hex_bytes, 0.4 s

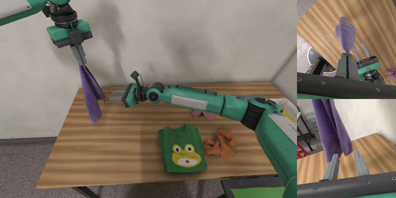R -162 467 466, -93 32 20, 21 0 98, 32. L -238 268 448, 1 100 -1, 73 0 69, 2. Base. Head -3 46. Camera 1432, 0 72 69, 100 0 0

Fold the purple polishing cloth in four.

800800800800800800B47800800800800800800FFF800800800800800
